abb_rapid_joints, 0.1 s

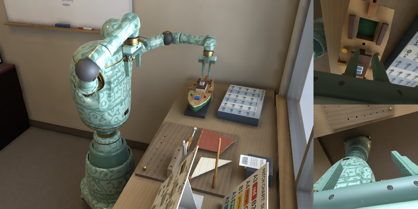R joints 148 47 -86 112 -97 143 -160, 303 -199 1278, 0 0 -100, 0 -100 0, 110. L joints 110 60 -102 69 -106 107 64, 540 441 1016, 0 -21 -98, 100 0 0, 28. Torso joints 305. Base. Camera 813 -1324 1800, -29 82 -50, 94 33 -1
T_ROB_R: MoveAbsJ [148.3,46.8,-86.4,112.5,-97.1,143.5,-160.2], vmax, fine, tool0;
T_ROB_R: g_MoveTo 110.0;
T_ROB_L: MoveAbsJ [110.4,60.4,-102.2,69.4,-105.7,107.1,64.4], vmax, fine, tool0;
T_ROB_L: g_MoveTo 28.0;
Set_torso [305.2];
Set_base [0.0,0.0,0.0];

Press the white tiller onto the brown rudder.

T_ROB_L: MoveAbsJ [109.8,57.8,-100.2,76.7,-106.7,105.4,75.1], vmax, fine, tool0;
